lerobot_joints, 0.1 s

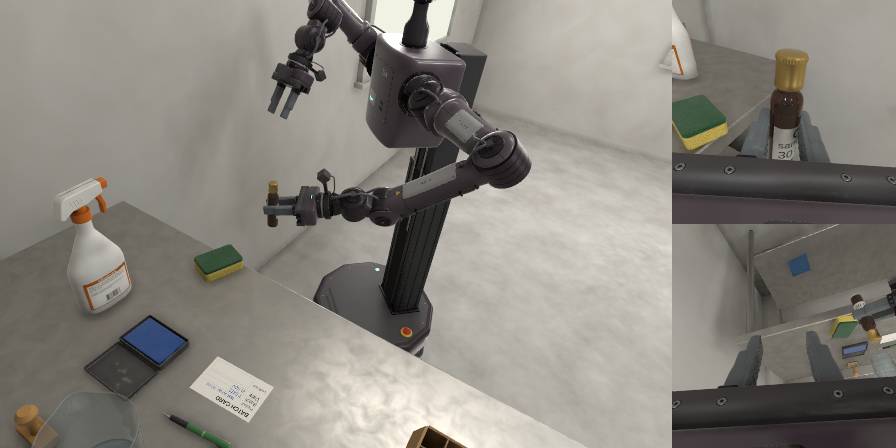R joints 133 23 -100 119 -61 8 163, 439 52 240, 43 32 -84, -52 85 6, 44. L joints 44 97 -93 128 36 -6 -113, 491 300 96, 93 -32 -17, -32 -95 0, 26. Torso joints 725. Camera 600 1171 699, -25 -77 -59, -97 24 10
{"right_j1.pos": 132.7, "right_j2.pos": 22.9, "right_j3.pos": -100.3, "right_j4.pos": 118.8, "right_j5.pos": -60.6, "right_j6.pos": 7.8, "right_j7.pos": 162.9, "right_grip.pos": 40, "left_j1.pos": 44.4, "left_j2.pos": 96.6, "left_j3.pos": -93.4, "left_j4.pos": 127.6, "left_j5.pos": 36.4, "left_j6.pos": -6.1, "left_j7.pos": -112.6, "left_grip.pos": 23, "t1.pos": 725.2}

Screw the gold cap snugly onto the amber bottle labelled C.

{"right_j1.pos": 132.6, "right_j2.pos": 24.1, "right_j3.pos": -100.2, "right_j4.pos": 120.6, "right_j5.pos": -59.9, "right_j6.pos": 6.1, "right_j7.pos": 162.9, "right_grip.pos": 40, "left_j1.pos": 48.6, "left_j2.pos": 101.3, "left_j3.pos": -97.8, "left_j4.pos": 123.9, "left_j5.pos": 36.4, "left_j6.pos": -1.1, "left_j7.pos": -108.0, "left_grip.pos": 0, "t1.pos": 725.9}
